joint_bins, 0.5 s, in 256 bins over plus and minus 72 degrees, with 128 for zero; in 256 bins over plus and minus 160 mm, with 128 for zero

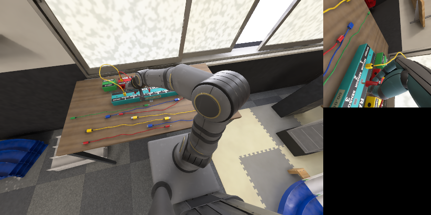R joints 34 8 61 119 6 16 -54, 460 210 130, 36 -17 -92, 42 91 -1, 1, tips 13 30 104, 13 50 105, 6 38 53. Torso joints 468. Base. Camera 6 145 626, 52 -11 -85, -21 -98 0

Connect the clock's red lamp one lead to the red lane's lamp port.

86 159 88 94 82 129 160 2 128 128 128 128 128 128 128 128 128 128 128 128 128
